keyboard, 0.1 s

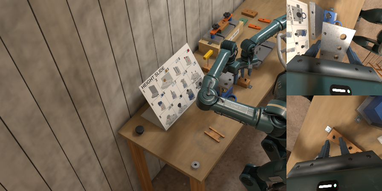R 378 1441 1458, 1 100 0, -98 1 -20, 30. L 243 1295 1295, 0 100 0, 76 0 -65, 81. Base. Camera 1531, -11 72 69, 99 15 0

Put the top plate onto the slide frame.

L> a3 f1 w12 e1 x10
